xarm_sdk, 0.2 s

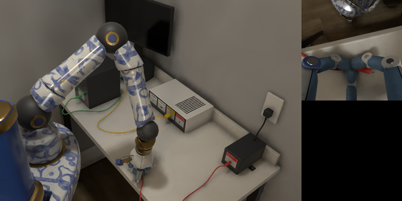R 131 -328 0, 6 12 -99, 100 3 6, 3, tips 0 -9 131, 8 2 132, -10 5 132. Base. Camera -695 -415 1000, 79 5 -61, 10 -99 4
arm.set_servo_cartesian([130.6, -328.3, 0.2, 176.4, -6.5, 92.2])
arm.set_gripper_position(18)
arm.move_thumb(0.0, -8.8, 131.4)
arm.move_index(8.4, 2.4, 131.6)
arm.move_middle(-9.7, 4.9, 132.3)
base.move(0.0, 0.0, 0.0)

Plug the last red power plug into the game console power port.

arm.set_servo_cartesian([139.5, -331.8, 4.0, 176.4, -6.5, 91.7])
arm.set_gripper_position(0)
arm.move_thumb(0.0, -7.7, 130.9)
arm.move_index(5.4, 2.5, 130.6)
arm.move_middle(-5.7, 3.9, 130.2)
